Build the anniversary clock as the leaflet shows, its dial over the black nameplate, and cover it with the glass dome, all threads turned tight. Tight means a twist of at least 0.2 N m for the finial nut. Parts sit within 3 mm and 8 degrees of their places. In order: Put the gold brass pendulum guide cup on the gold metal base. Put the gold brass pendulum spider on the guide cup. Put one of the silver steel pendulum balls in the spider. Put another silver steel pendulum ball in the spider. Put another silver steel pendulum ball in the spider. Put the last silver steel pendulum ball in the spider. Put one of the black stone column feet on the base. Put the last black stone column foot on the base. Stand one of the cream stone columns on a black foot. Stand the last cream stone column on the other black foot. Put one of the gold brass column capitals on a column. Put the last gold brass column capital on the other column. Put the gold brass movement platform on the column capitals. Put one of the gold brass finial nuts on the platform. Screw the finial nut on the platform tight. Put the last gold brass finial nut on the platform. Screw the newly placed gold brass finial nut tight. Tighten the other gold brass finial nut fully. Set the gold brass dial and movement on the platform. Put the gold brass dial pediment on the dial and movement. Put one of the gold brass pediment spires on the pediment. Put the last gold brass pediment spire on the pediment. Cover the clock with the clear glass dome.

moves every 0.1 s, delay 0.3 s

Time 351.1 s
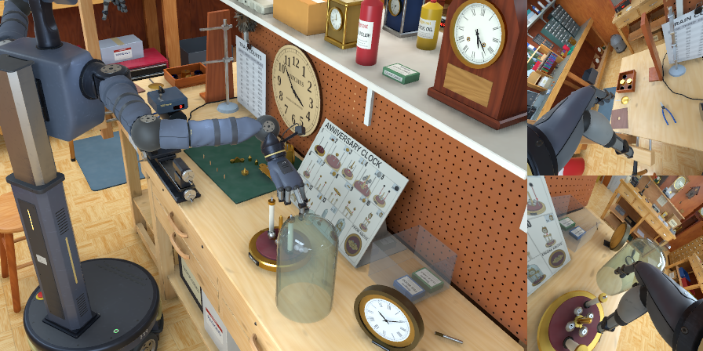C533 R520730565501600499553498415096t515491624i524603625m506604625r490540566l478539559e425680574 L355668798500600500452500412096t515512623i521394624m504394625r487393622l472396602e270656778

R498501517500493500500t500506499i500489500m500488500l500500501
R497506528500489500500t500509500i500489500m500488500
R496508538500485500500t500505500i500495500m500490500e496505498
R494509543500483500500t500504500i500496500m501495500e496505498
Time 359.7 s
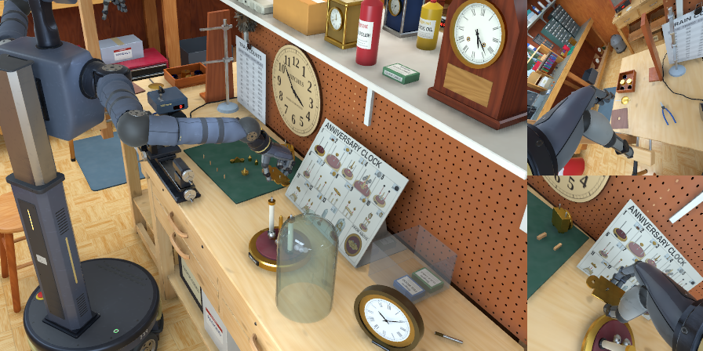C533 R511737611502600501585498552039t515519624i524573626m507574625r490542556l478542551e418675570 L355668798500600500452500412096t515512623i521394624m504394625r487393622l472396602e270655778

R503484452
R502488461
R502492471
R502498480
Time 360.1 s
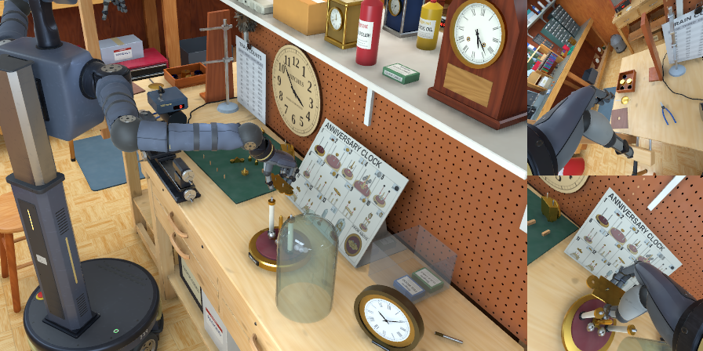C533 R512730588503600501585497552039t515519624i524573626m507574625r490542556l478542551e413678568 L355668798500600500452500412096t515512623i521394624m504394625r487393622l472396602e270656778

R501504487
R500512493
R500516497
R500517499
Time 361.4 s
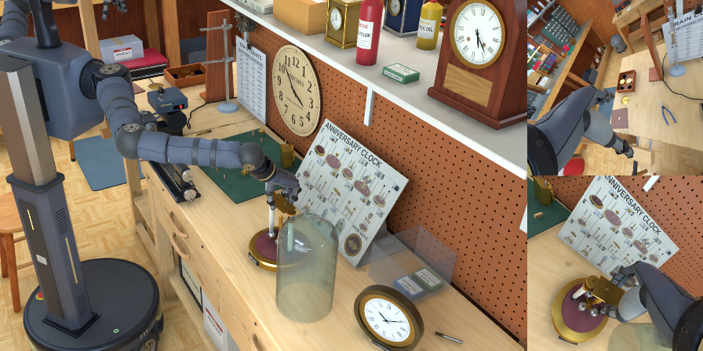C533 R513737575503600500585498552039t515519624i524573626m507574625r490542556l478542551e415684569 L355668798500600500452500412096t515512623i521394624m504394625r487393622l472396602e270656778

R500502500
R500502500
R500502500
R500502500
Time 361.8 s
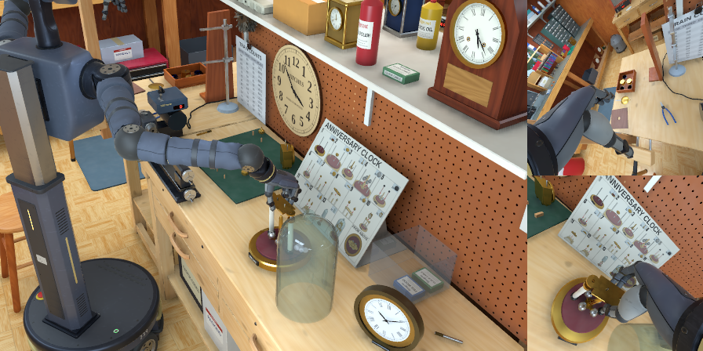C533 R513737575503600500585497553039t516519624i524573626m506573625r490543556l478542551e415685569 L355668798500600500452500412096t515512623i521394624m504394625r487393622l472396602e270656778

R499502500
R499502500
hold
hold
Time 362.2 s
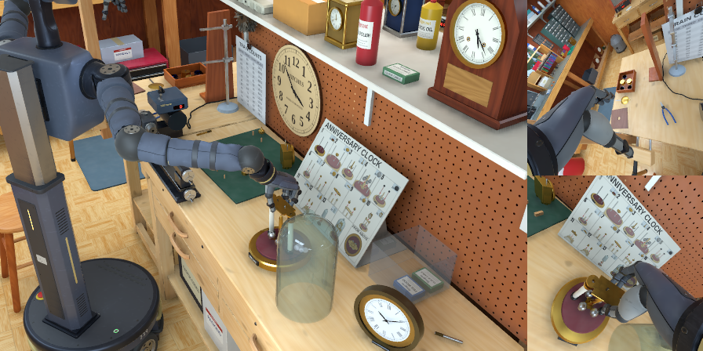C533 R513739575503600500585497553039t516519624i524573626m506573625r490543556l478542551e415686569 L355668798500600500452500412096t515512623i521394624m504394625r487393622l472396602e270656778

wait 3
R500501500t500512498
R500503500
R500504500
R499504500
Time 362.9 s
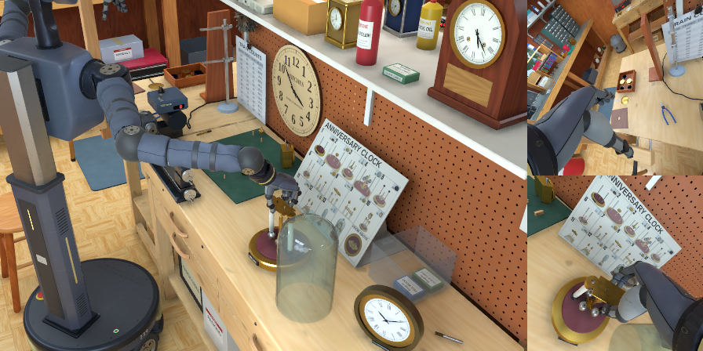C533 R513739575503600500585497553039t516519624i524573626m506573625r490543556l478542551e415686569 L355668798500600500452500412096t515512623i521394624m504394625r487393622l472396602e270656778

hold
hold
R500499500
hold
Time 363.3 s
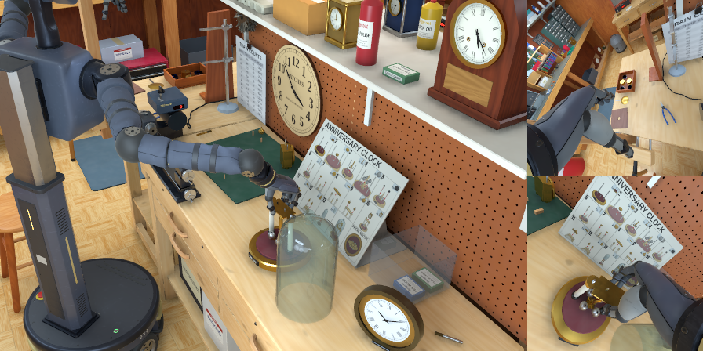C533 R513741575503600500585497553039t515519624i524573626m506573625r490543556l478542551e415687570 L355668798500600500452500412096t515512623i521394624m504394625r487393622l472396602e270656778

Rt500509499i499495499m500496499
Rt500503500i500498500m500499500
Rt500499500i500501500m500501500
Rt500498500i500502500m500502500
Rt500497500i500504500m500503500
Rt500496500i500504500m500504500
Rt500496500i500506500m500505500r500498503l500498504
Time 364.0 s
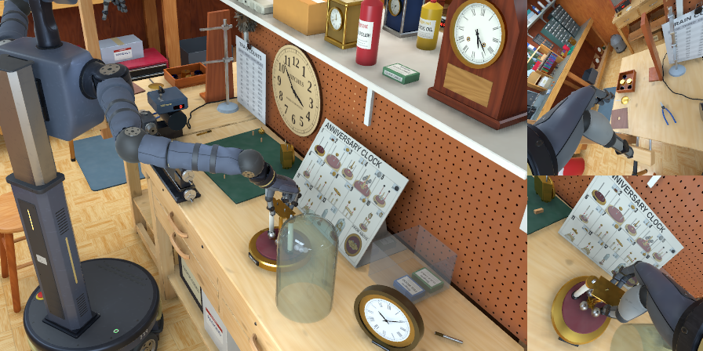C533 R513741575503600500585497553041t515518625i524573626m506574625r490543556l478542551e415687570 L355668798500600500452500412096t515512623i521394624m504394625r487393622l472396602e270656778

Rr500497504l500499503
Rr500498506l501498506
Rl500499503
Rr500500503l500500503
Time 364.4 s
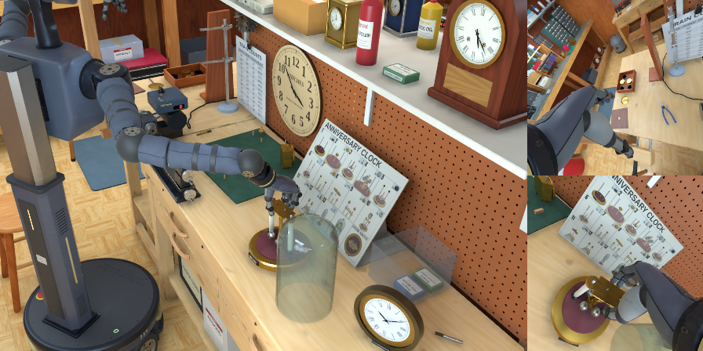C533 R513741575503600500585497553049t515514625i524578626m506578625r490543557l478541551e415687570 L355668798500600500452500412096t515512623i521394624m504394625r487393622l472396602e270656778

Rr500500502l500500502
Rr500500502
Rr500500502
R500499500r500500502l501500501
R500494500
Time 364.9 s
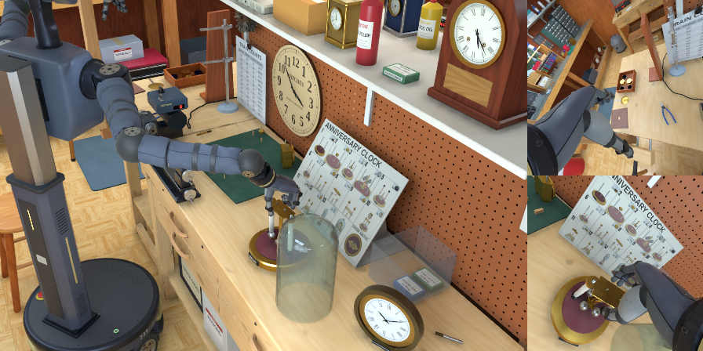C533 R513741575503600500585497553053t515512625i524581626m506580625r490540563l478540558e415687570 L355668798500600500452500412096t515512623i521394624m504394625r487393622l472396602e270656778

R500487500l500500501
R499481500
R499478500
R500479500
R500482501
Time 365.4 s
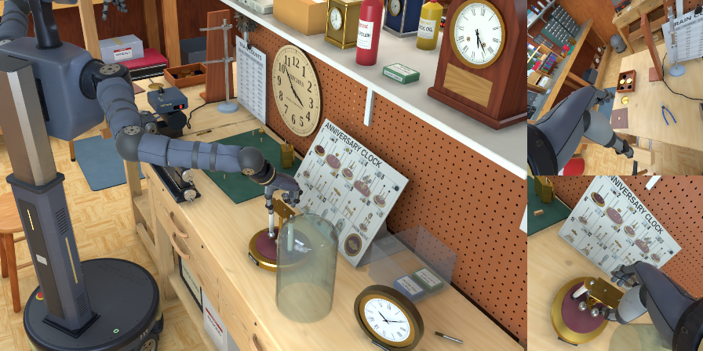C533 R513738575503600500585497553053t515512625i524581626m506580625r490540566l479540559e415686569 L355668798500600500452500412096t515512623i521394624m504394625r487393622l472396602e270656778

R500490501
hold
hold
hold
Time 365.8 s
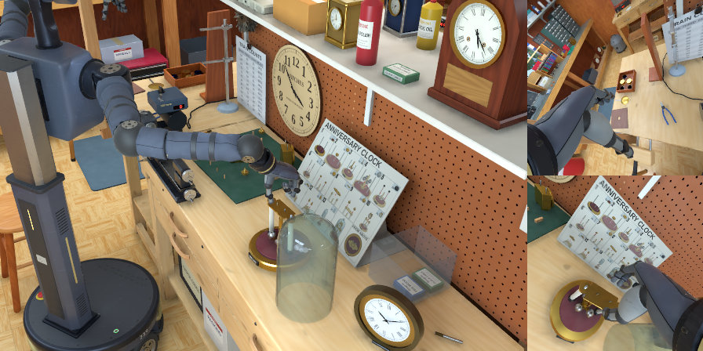C533 R513729575503600500585497553053t515512625i524581626m506580625r490540566l478540559e415682569 L355668798500600500452500412096t515512623i521394624m504394625r487393622l472396602e270656778

Rt500498500i499504500m500496499
Rt500490501i497512501m499482489
Rt500482500i495516500m499469471
Rt500479498i494520498m500469457
Rt500485497i494513497m501483464
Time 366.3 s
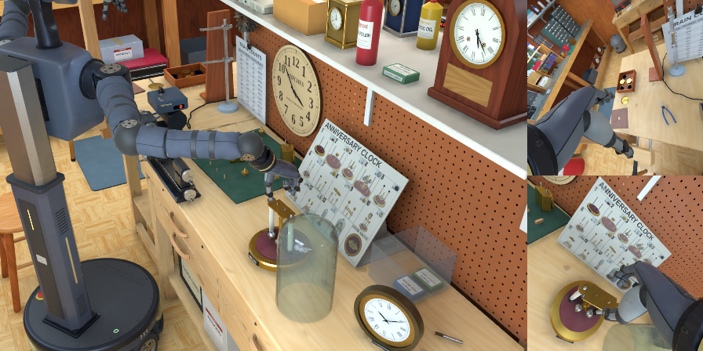C533 R513729575503600500585497553054t515512625i523583626m506578624r490540566l478540559e415681569 L355668798500600500452500412096t515512623i521394624m504394625r487393622l472396602e270656778

Ri498508498m500494479
Ri498502499m501498493
Rm500499496
hold
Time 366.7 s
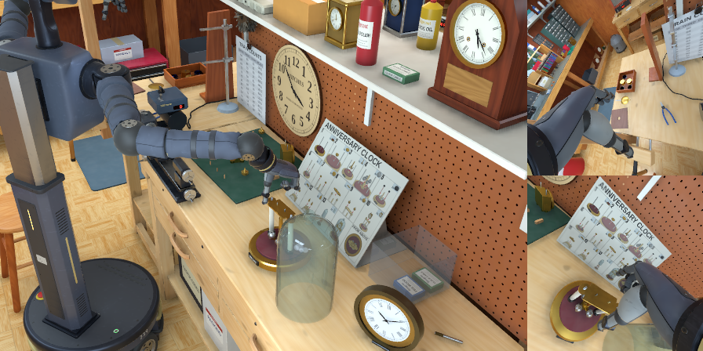C533 R513729575503600500585497553069t515490623i517604624m506545580r490540566l478540559e415681569 L355668798500600500452500412096t515512623i521394624m504394625r487393622l472396602e270656778

hold
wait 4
R500493500t500505502i499495502
R500487500t500511502i499490502
R499487502t500518502i500483502
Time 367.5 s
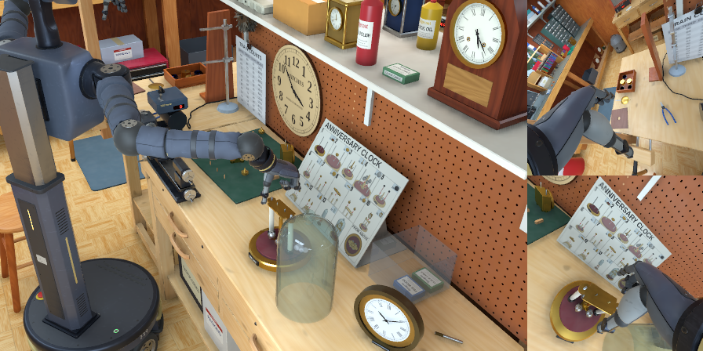C533 R513729575503600500585497553071t515488623i515605624m506544574r490540566l478540559e415681569 L355668798500600500452500412096t515512623i521394624m504394625r487393622l472396602e270656778

R498489506500499500500t500513500i500487500
R496495511500498500500t500510500i500490500
R495503518500497500500t500510500i500490500
R492510529500495500500t500514500i500489500
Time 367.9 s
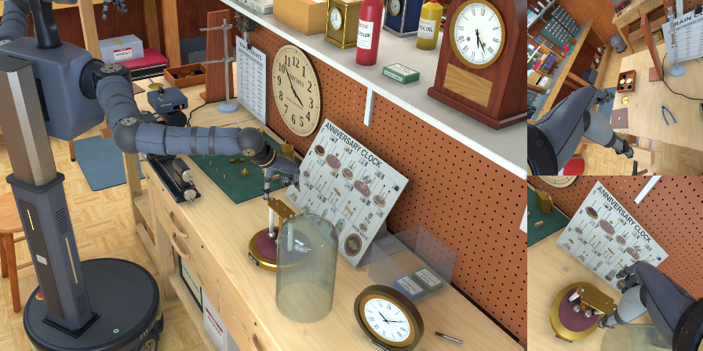C533 R513725575503600500585497553056t515499625i515595626m506544574r490540566l478540559e415679569 L355668798500600500452500412096t515512623i521394624m504394625r487393622l472396602e270656778

R489513540500493501500i500490500e494500498
R487515546500492501500t500501500i500499500e494498498
R486516548500492500500t501505499i501493499m500500498r500500499l501500499
R486516548500491500500t500502500i500496500m501500500r500500501l501499500
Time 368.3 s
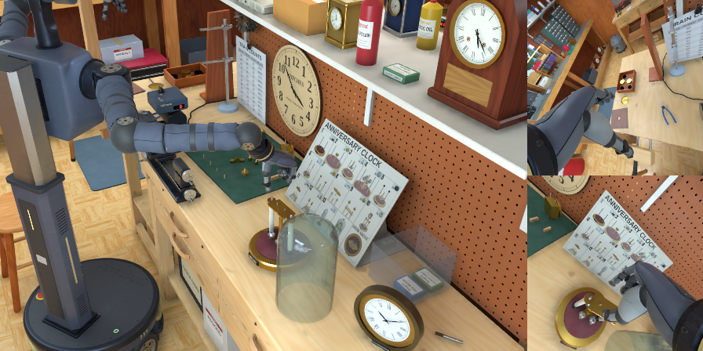C533 R511726584503600500582497557034t515513625i515580626m506544574r490540566l478540559e412679568 L355668798500600500452500412096t515512623i521394624m504394625r487393622l472396602e270656778

R486516548500491501500
R487517548501492501500t500503500i500496500r499500500
R487517548501492500500t500501500i500500499r499500500
R487517548500491500500i500501500m499500500r500500499
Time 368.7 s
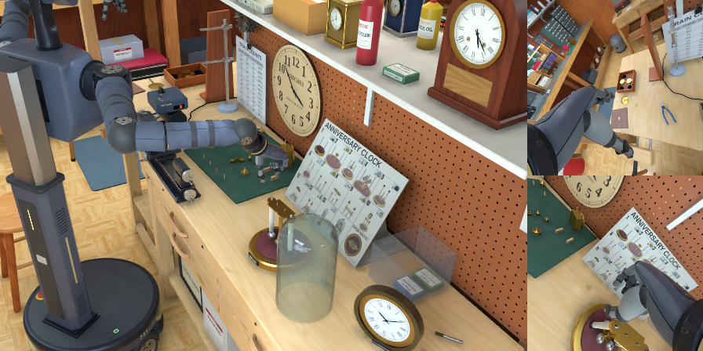C533 R505732605503600500574498567024t515520624i516573625m506543573r490540565l479539559e411679568 L355668798500600500452500412096t515512623i521394624m504394625r487393622l472396602e271656778

R486517548500491501500t500499500r501500500
R487517548500492501500
R487517548500492500500
R486518547500492500500
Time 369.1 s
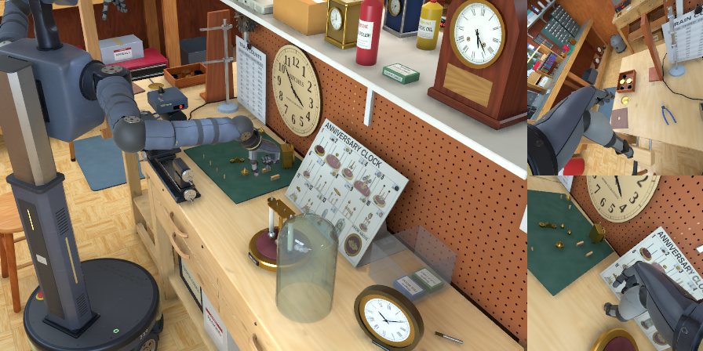C533 R499740626502600500564499577021t515521624i515572625m507543574r490540566l479539559e416679569 L355668798500600500452500412096t515512623i521394624m504394625r487393622l472396602e270656778

R486518547500491500500r499500500e527502514
R487518548500491500500e529504518 Le500499501
R488518548500492500500e531504522
R487518546500492501500
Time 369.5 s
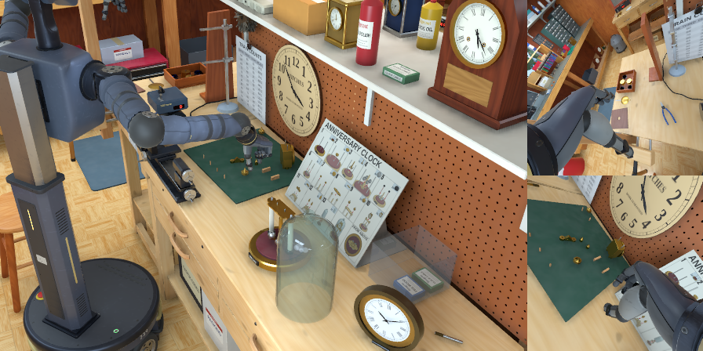C533 R493748647501600500554500584023t515520624i515574626m506543574r491540566l479539559e426677574 L355668798500600500452500412096t515512623i521394624m504394625r487393622l472396602e270656778

R488517542500493501500
R491513532501495500500
R494509521501496500500
R496510511
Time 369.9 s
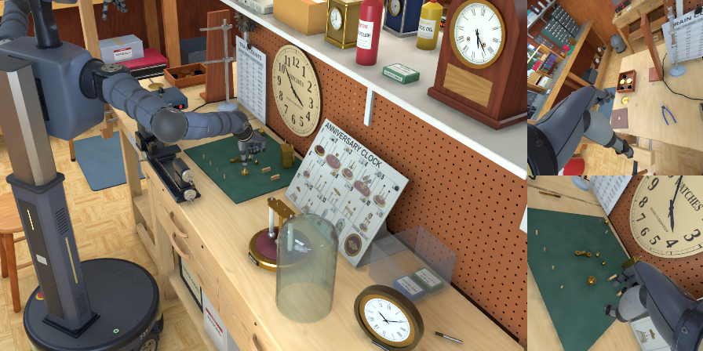C533 R487756668500600500543500590023t515520624i515574626m506543574r490540566l479539559e439679583 L355668798500600500452500412096t515512623i521394624m504394625r487393622l472396602e270656778

R498513506500499499500
R499515502
R500514501500500500500
R500508500
